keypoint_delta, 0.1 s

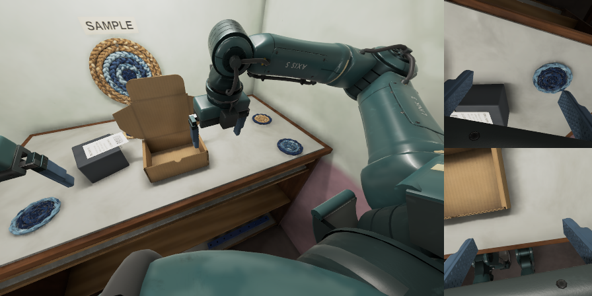R -12 242 320, -12 97 23, 90 0 44, 110. L -359 245 153, -10 97 23, -90 1 -44, 110. Base. Camera 396, 0 66 75, 100 0 0

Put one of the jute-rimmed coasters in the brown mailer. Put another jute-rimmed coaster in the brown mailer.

R500499499500501500500501500 L500500499500499500500499500 B539475460
